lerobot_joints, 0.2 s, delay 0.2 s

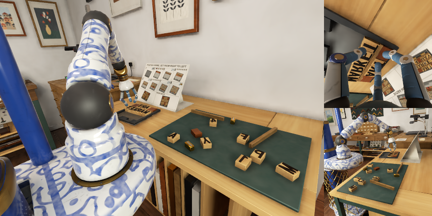R joints -56 48 -3 76 -7 48 50, 441 468 65, 20 4 -98, 97 14 20, 38, tips 0 -39 147, 18 11 147, -18 10 146. Torso joints 498. Base. Camera -40 -371 372, 62 70 -36, 73 -68 -7
{"j1.pos": -55.9, "j2.pos": 47.7, "j3.pos": -3.1, "j4.pos": 75.5, "j5.pos": -7.2, "j6.pos": 48.2, "j7.pos": 50.1, "grip.pos": 27, "thumb_x.pos": 0.0, "thumb_y.pos": -39.4, "thumb_z.pos": 146.5, "index_x.pos": 18.3, "index_y.pos": 10.6, "index_z.pos": 146.7, "middle_x.pos": -17.9, "middle_y.pos": 10.5, "middle_z.pos": 146.4, "t1.pos": 498.5, "forward.pos": 0.0, "left.pos": 0.0, "turn_left.pos": 0.0}

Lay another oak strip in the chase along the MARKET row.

{"j1.pos": -48.5, "j2.pos": 42.4, "j3.pos": -2.0, "j4.pos": 82.2, "j5.pos": -5.9, "j6.pos": 47.3, "j7.pos": 43.1, "grip.pos": 19, "thumb_x.pos": 0.0, "thumb_y.pos": -25.1, "thumb_z.pos": 146.1, "index_x.pos": 16.9, "index_y.pos": 9.8, "index_z.pos": 146.2, "middle_x.pos": -16.5, "middle_y.pos": 9.6, "middle_z.pos": 145.9, "t1.pos": 498.5, "forward.pos": 0.1, "left.pos": -0.1, "turn_left.pos": 0.0}
